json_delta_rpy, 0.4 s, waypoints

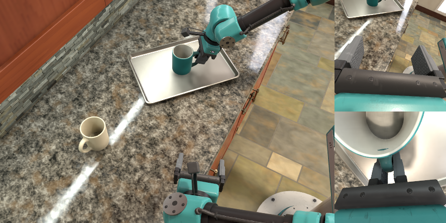R 706 -326 55, 31 10 -95, 30 -95 0, 14. L 639 173 189, 4 -97 -26, -100 -4 0, 94. Camera 654 508 914, 12 -55 -83, -98 -22 0

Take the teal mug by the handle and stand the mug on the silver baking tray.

{"right": {"position": {"x": -0.1, "y": 0.0, "z": -2.2}, "rotation": {"roll": -0.1, "pitch": 0.5, "yaw": 0.0}, "grip": 0.38}}
